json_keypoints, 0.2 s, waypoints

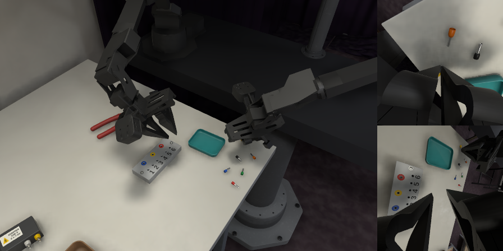R 481 -138 912, -28 49 -83, -45 69 56, 23. L 316 -9 817, -20 -29 -94, 83 -56 0, 3. Camera 846 181 1433, -57 -41 -71, -58 82 -1
{"right": {"points": [514.9, -196.4, 1010.9, 490.6, -153.1, 899.5, 470.9, -123.0, 923.9]}, "left": {"points": [339.3, 25.3, 929.9, 324.9, -15.5, 817.4, 306.1, -2.9, 817.5]}}

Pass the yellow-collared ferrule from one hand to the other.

{"right": {"points": [492.3, -214.8, 1036.0, 483.9, -169.2, 923.2, 464.2, -137.4, 946.0]}, "left": {"points": [345.9, 16.4, 957.1, 330.5, -23.7, 844.6, 313.8, -12.5, 844.7]}}
